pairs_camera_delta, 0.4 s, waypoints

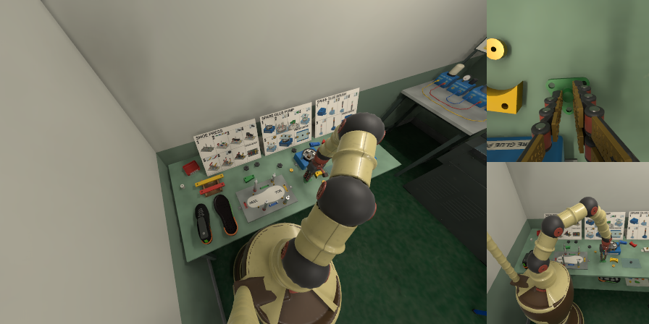R 442 104 1107, 1 55 83, -92 33 -21, 14. Base. Camera 1014, 0 -55 -83

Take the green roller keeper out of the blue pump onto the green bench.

position x=-1 y=+0 z=+0 rotation rx=+0.1 ry=+0.0 rz=+0.0 grip=+21 | base forward=+0 left=+0 turn_left=+0.0
